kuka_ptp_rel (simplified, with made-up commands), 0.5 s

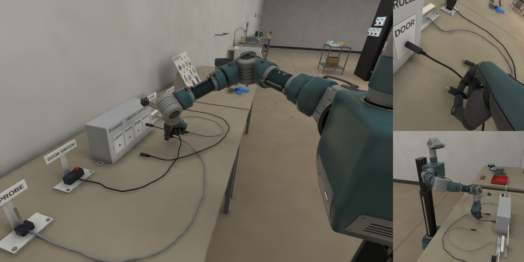R joints 101 45 -119 93 65 -92 147, 590 -303 32, 20 -1 -98, -4 -100 0, 0, tips 17 37 105, 19 57 107, 7 43 68, -10 40 61, -21 41 55. Torso joints 645. Base. Camera 258 410 478, 26 -85 -46, -95 -31 3

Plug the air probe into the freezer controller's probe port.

PTP_REL {A1 -1.62, A2 -11.65, A3 2.63, A4 -9.40, A5 3.68, A6 -1.08, A7 -0.91}
GRIP(0.4)
SET_thumb({thumb_x 0.7, thumb_y 1.2, thumb_z -0.8})
SET_index({index_x 0.6, index_y -1.1, index_z 0.2})
SET_middle({middle_x 0.0, middle_y 0.1, middle_z -3.4})
SET_ring({ring_x 0.1, ring_y 1.0, ring_z -2.2})
SET_little({little_x -0.8, little_y 0.4, little_z -2.2})
